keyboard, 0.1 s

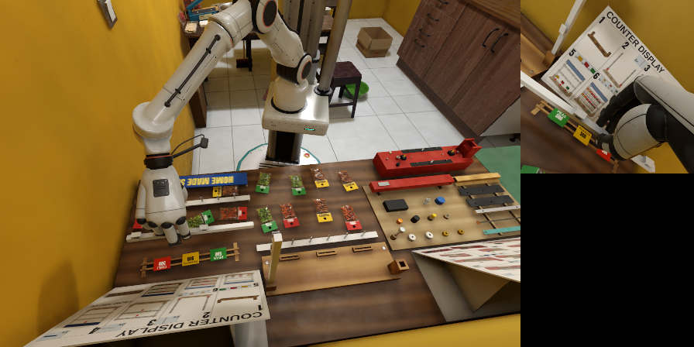R -213 607 266, -6 99 -14, 23 -12 -96, 9, tips 22 48 177, 34 79 178, 9 78 178, -14 58 81, -31 59 73. Base. Camera 743, 1 79 61, 100 -1 0

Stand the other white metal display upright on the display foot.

> d13 r19 s5 k2 q3 j1 x9
